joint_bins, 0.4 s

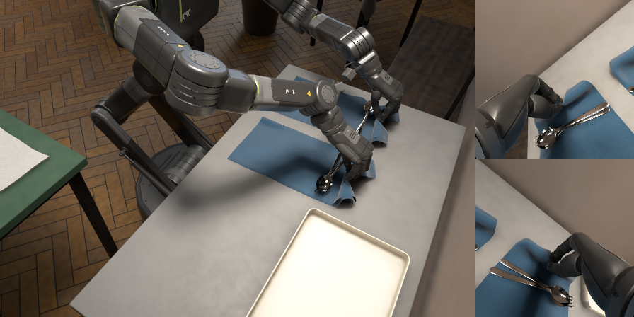R joints 94 28 -115 85 42 -52 88, 624 -137 50, 13 -1 -99, 99 -7 13, 0, tips 17 38 125, 22 52 126, 8 49 126, -13 47 122, -28 49 110. L joints 54 17 -49 79 19 -69 40, 639 95 50, 13 -1 -99, -99 7 -13, 0, tips 16 -39 125, 24 -50 126, 4 -48 125, -12 -47 122, -28 -49 109. Torso joints 281. Base. Camera 640 -800 767, -30 58 -75, 88 48 1

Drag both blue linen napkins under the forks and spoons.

122 146 126 187 67 87 176 0 128 128 128 128 128 128 128 128 128 128 128 128 128 128 128 95 151 127 193 92 123 155 1 128 127 128 128 129 128 128 128 128 128 128 128 128 128 128 129 128 128 128
